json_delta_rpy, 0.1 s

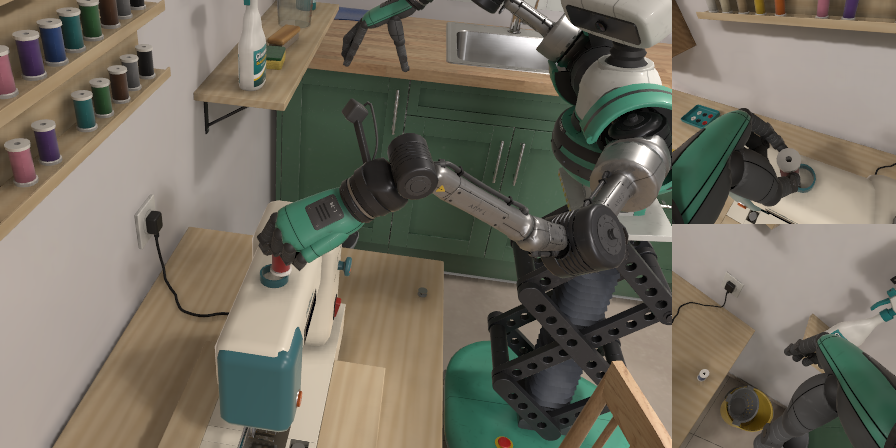R 521 27 1207, 0 0 -100, 100 0 0, 96, tips 15 -12 123, 21 106 124, 4 106 125, -13 107 122, -28 104 102. L 588 589 1136, 35 -41 -84, -76 -65 0, 13, tips 16 -28 124, 16 -67 125, 6 -45 62, -10 -42 56, -22 -42 51. Camera 446 1281 1644, 9 -83 -55, -99 -15 6

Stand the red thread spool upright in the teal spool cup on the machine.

{"left": {"position": {"x": 3.3, "y": -4.0, "z": -3.9}, "grip": 0.00}}
